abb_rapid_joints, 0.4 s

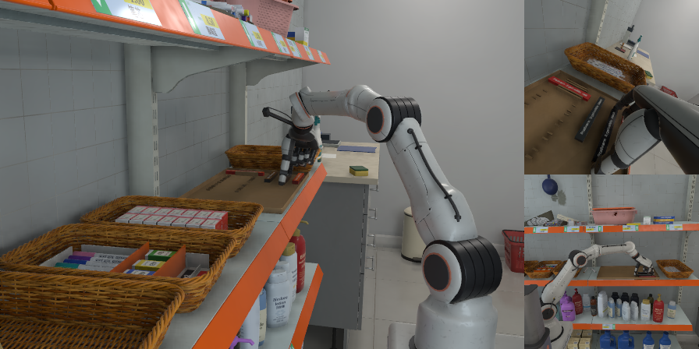R joints 53 35 59 -33 58 32, 526 -651 24, 21 -1 -98, 1 -100 1, 91, tips 21 -9 177, 21 144 178, 9 62 95, -14 58 84, -30 58 76. Torso joints 404. Base. Camera 223 1021 357, 22 -96 -19, -97 -23 1
MoveAbsJ [52.9,34.6,59.3,-33.0,58.4,31.7], vmax, fine, tool0;
g_MoveTo 90.5;
Set_thumb [21.3,-9.0,176.7];
Set_index [21.1,143.6,177.5];
Set_middle [8.7,62.0,94.7];
Set_ring [-13.8,57.7,84.4];
Set_little [-30.4,57.9,76.5];
Set_torso [403.8];
Set_base [0.0,0.0,0.0];

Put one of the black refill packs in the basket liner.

MoveAbsJ [51.1,29.5,62.9,-34.4,60.8,32.3], vmax, fine, tool0;
g_MoveTo 75.4;
Set_thumb [21.2,-1.2,178.4];
Set_index [21.1,135.9,179.5];
Set_middle [8.7,62.5,92.1];
Set_ring [-14.3,59.3,81.5];
Set_little [-30.2,58.5,74.5];
